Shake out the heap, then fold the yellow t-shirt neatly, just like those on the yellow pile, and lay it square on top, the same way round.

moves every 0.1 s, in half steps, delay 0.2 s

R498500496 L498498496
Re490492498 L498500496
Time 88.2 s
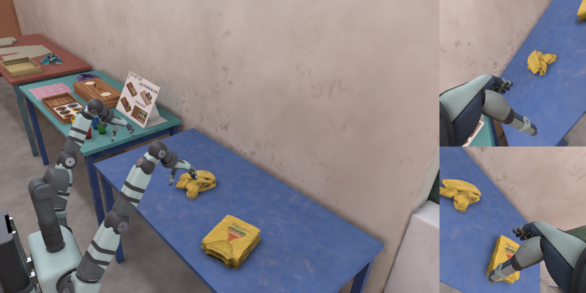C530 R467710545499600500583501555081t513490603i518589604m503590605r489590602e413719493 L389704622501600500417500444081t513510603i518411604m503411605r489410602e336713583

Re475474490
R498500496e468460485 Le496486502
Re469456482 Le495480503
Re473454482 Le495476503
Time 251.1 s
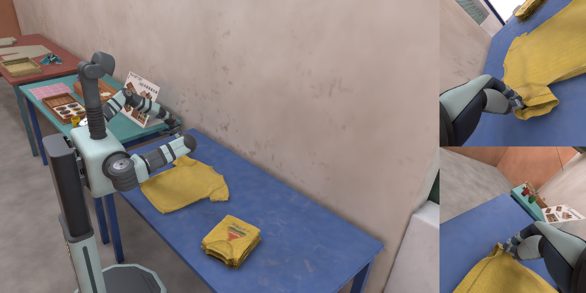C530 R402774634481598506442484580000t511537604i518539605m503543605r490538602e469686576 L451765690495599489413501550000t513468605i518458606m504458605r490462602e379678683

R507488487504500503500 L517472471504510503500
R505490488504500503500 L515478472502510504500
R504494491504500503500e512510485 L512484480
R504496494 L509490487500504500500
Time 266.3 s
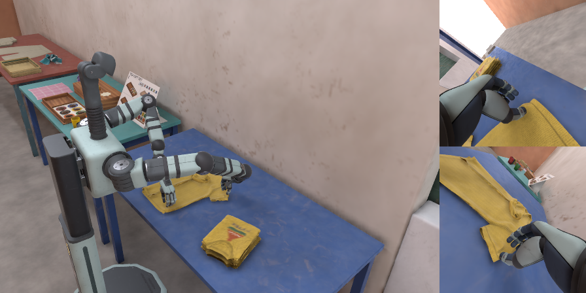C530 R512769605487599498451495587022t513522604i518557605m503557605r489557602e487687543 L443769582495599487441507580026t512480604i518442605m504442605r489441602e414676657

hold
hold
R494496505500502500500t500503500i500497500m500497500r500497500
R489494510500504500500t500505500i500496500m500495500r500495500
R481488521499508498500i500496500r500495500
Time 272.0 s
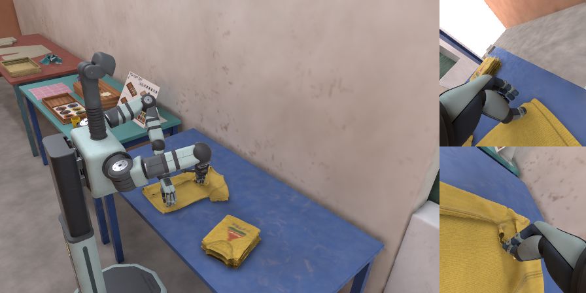C530 R477772627488599501509500600000t511539602i519538604m503542605r489542602e484679547 L443769582495599487441507580026t512480604i518442605m504442605r489441602e414676657

R507490492500494500500t499489501i501511503m499509501r500508500
R516482483500488500500t499483501i502516503m499512501r500514501
R526478476502484499500t500485501i501516502m500512500r500511500
R538474469502480499500t501492500i499510499m501507499r500507500
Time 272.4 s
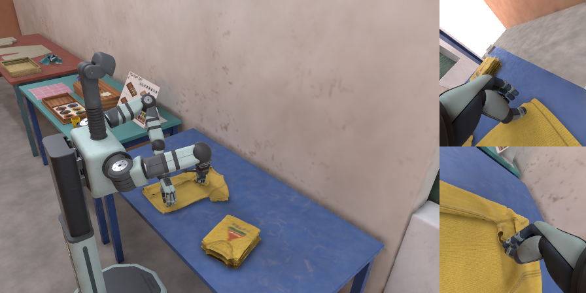C530 R478771626488599501506500600001t510533603i520545606m502548606r489547602e484679546 L443769582495599487441507580026t512480604i518442605m504442605r489441602e414676657

R545476464503474501500t502497501i499507499
R549480464503472501500i499504498m501501500
R551486463502474499500i499502499
R550490466502474499500i499500499
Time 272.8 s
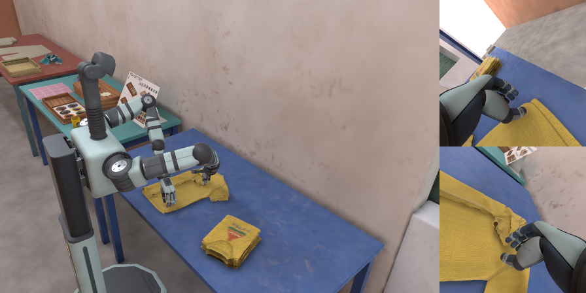C530 R487766619488599501489498599022t511522604i520556607m502557606r489557602e485676540 L443769582495599487441507580026t512480604i518442605m504442605r489441602e414676657

R552496465500474500500
R553504467500474500500t501500500i499500499m501500499
R554512470503474501500i499500500
R553516471503476501500
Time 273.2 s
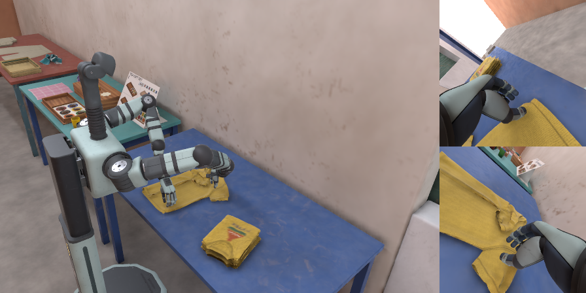C530 R499765612488599499470497595023t512522604i518557606m503557606r489557602e486676538 L443769582495599487441507580026t512480604i518442605m504442605r489441602e414676657

R548518476500478500500
R534514483500484500500
R519508488500490500500
R506502495
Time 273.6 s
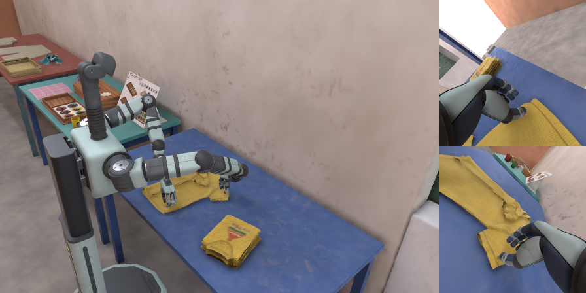C530 R510769606487599499453495588023t512522604i518557606m504557605r489557602e487684541 L443769582495599487441507580026t512480604i518442605m504442605r489441602e414676657

hold
hold
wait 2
R492496506t500497500i500503499m500503500r500503500
R485490514499500498500
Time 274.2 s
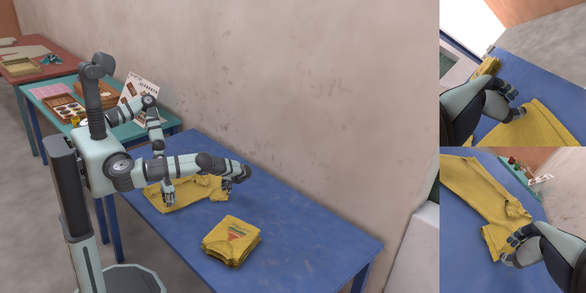C530 R512770605487599498451495587023t512522604i518557606m504557605r489557602e487688543 L443769582495599487441507580026t512480604i518442605m504442605r489441602e414676657

R474484524498498496500i500502500
R463480534496498497500
R455480543496498497500
R452484547496498497500
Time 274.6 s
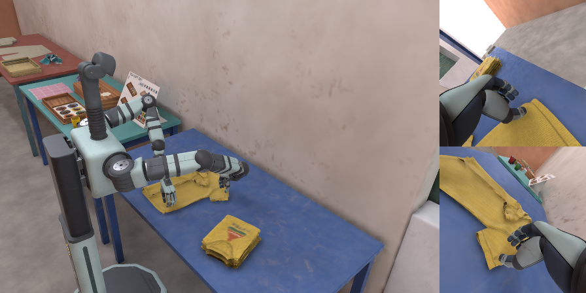C530 R509768609488599497450496587028t512519604i518560605m504560605r489560603e486685544 L443769582495599487441507580026t512480604i518442605m504442605r489441602e414676657

R453490548497496499500
R453496548497498499500
R454502546497498499500
R454506546
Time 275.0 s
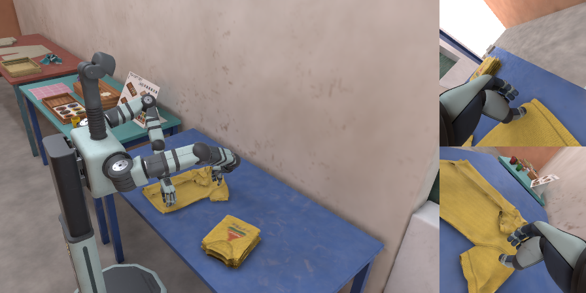C530 R499765619489599495448499586028t512519604i518559605m504560605r489560603e484681550 L443769582495599487441507580026t512480604i518442605m504442605r489441602e414676657

R455510545500498500500
R460514540
R471512528
R481508516
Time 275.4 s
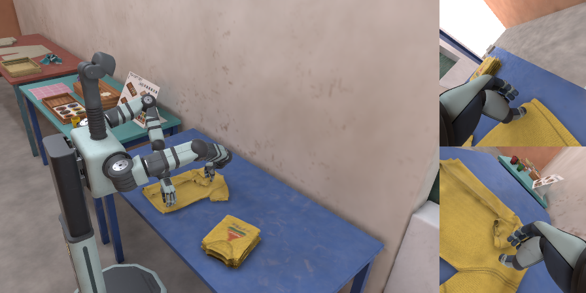C530 R490767629490599493447500585028t512519604i518559605m504560605r489560603e481681557 L443769582495599487441507580026t512480604i518442605m504442605r489441602e414676657

R490502507502498499500
Re502512499
R499498498500500500500
hold
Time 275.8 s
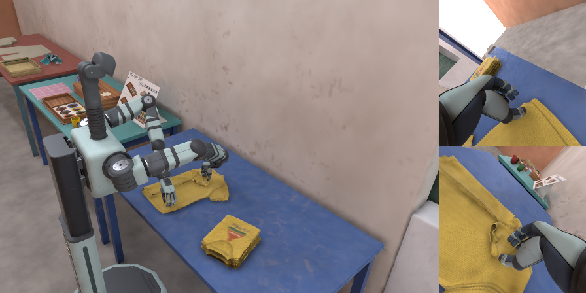C530 R487769633490599494447500585028t512519604i518559605m504560605r489560603e479683561 L443769582495599487441507580026t512480604i518442605m504442605r489441602e414676657

hold
R497504499
R497510499
R497522499
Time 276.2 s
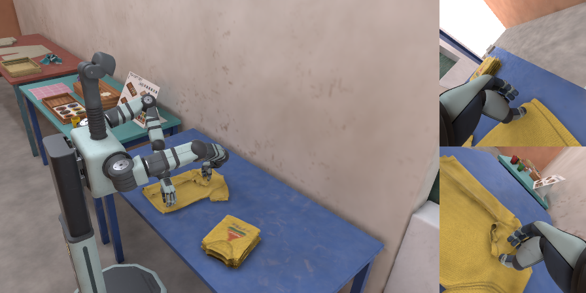C530 R487769632490599494447500585028t512519604i518559605m504560605r489560603e480684560 L443769582495599487441507580026t512480604i518442605m504442605r489441602e414676657

R499530498
R499534498
R502532499
R499526498
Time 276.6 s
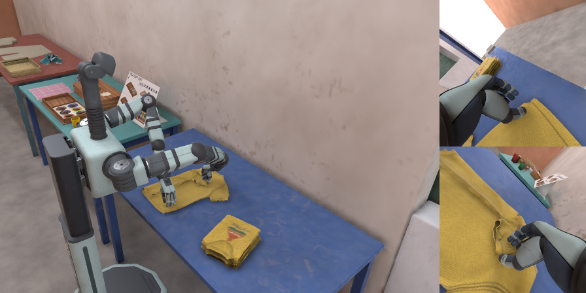C530 R487774632490599494447500585028t512519604i518559605m504560605r489560603e480687561 L443769582495599487441507580026t512480604i518442605m504442605r489441602e414676657

R497514499
R497504499
hold
hold
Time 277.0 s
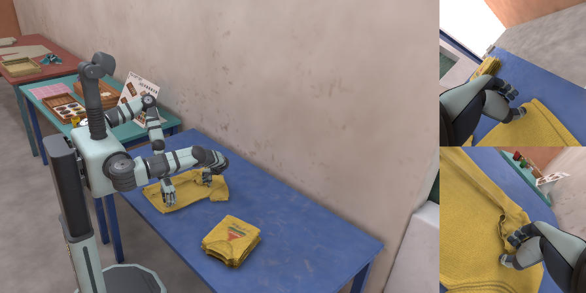C530 R487779632490599494447500585028t512519604i518559605m504560605r489560602e479692563 L443769582495599487441507580026t512480604i518442605m504442605r489441602e414676657

hold
Rt500502500i500497500m500498500r500496500
R496498502t500504500i500495500m500496500r500494500
Ri500495500m500496500r500494500
R495500503t500504500i500495500m500496500r500494500
Rt500503500i500495500m500496500r500494500
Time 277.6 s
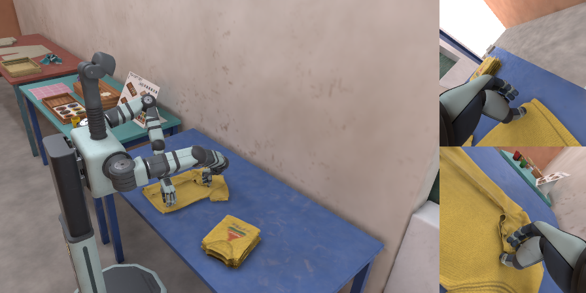C530 R487779633490599494447500585023t512521604i518556605m504557605r489555602e479692563 L443769582495599487441507580026t512480604i518442605m504442605r489441602e414676657

R495498503t500503500i500495500m500496500r500494500
Rt500503500i500494500m500496500r500494500
R496498502t500504500i500494500m500496500r500494500
R496498502i500494499m500496500r500494499
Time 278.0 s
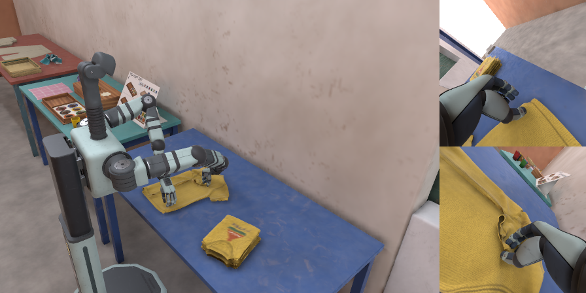C530 R486779633490599494447500585014t512525604i518550606m504552605r489548603e479692563 L443769582495599487441507580026t512480604i518442605m504442605r489441602e414676657

R494498501t500504500i500494499m500496500r500494499
R494498501t500504500i500495499m500496500r500495500
R495498503t500504500i500496499m500496500
Rt500505500i500496499m500495500
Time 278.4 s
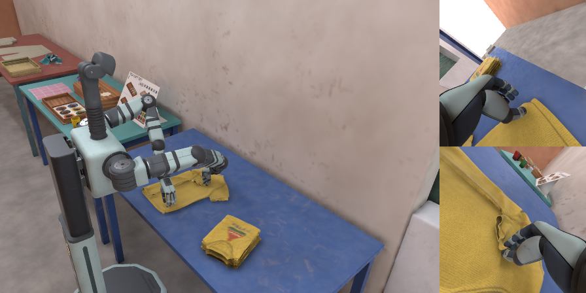C530 R486779634490599493447500585004t513529604i518544605m504547605r489540602e479692564 L443769582495599487441507580026t512480604i518442605m504442605r489441602e414676657

R496500500t500506500i500496499m500495500
Rt500507500m500495500
Rt500504499
Rt502521492i498490496m500493496
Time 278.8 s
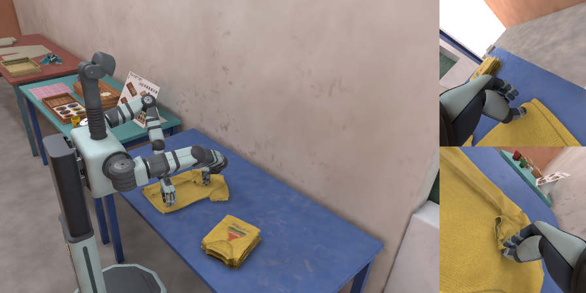C530 R486779635490599494447500585000t512530606i518542605m504543606r489538603e478692564 L443769582495599487441507580026t512480604i518442605m504442605r489441602e414676657

Rt504536481i497481490m501489493
Rt507544471i497475485m501486491
hold
hold
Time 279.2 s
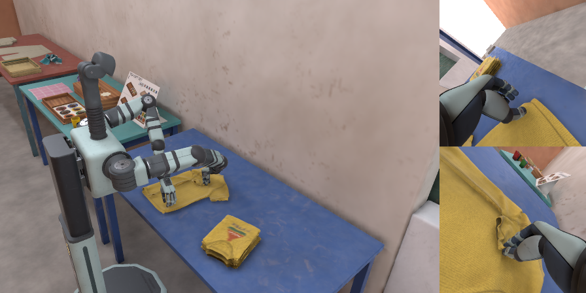C530 R486779635490599494447500585000t512533605i518542605m502540605r489538602e478692564 L443769582495599487441507580026t512480604i518442605m504442605r489441602e414676657

Rt507541472
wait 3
R496494502
R496486504503500501500
R495476507
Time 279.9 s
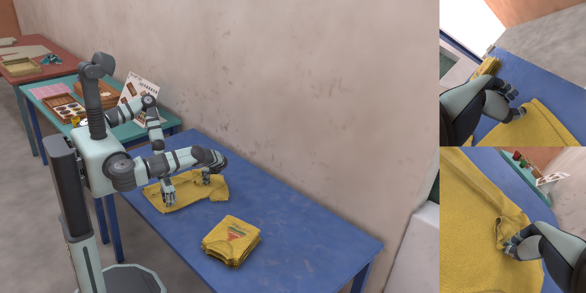C530 R486779635490599493447500585000t512534605i518542606m504541605r489538602e478693564 L443769582495599487441507580026t512480604i518442605m504442605r489441602e414676657

R494468510504500503500
R491462513504500503500
R490464512504500503500t507540473
R493472508
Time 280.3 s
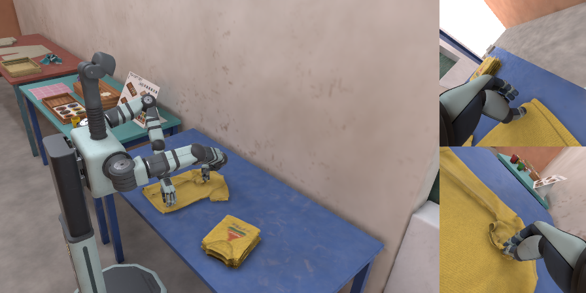C530 R485774637488599496447497585000t512534604i518542605m504542605r489538602e478690564 L443769582495599487441507580026t512480604i518442605m504442605r489441602e414676657

R496484504503500501500
R496492502
hold
hold
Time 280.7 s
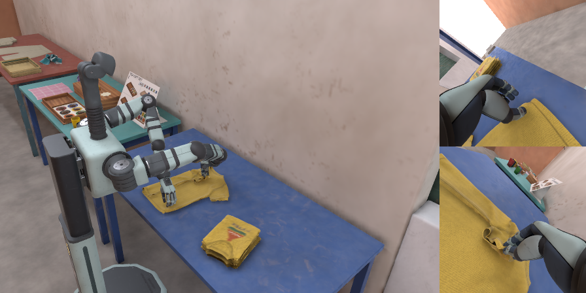C530 R484769639487599498447495585000t512534604i518542605m504542605r489538602e478687563 L443769582495599487441507580026t512480604i518442605m504442605r489441602e414676657

hold
R498494501
R496490502
R493482508501500502500
R490476512503500501500
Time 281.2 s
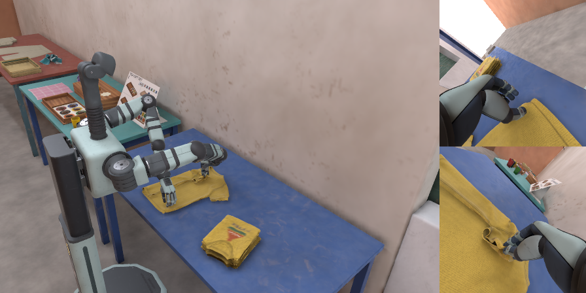C530 R484769639487599498447495585000t512534604i518542605m504542605r489538602e478687563 L443769582495599487441507580026t512480604i518442605m504442605r489441602e414676657

R488468517503500501500
R485462523503500501500
R482460527503500501500
R481460530504500503500
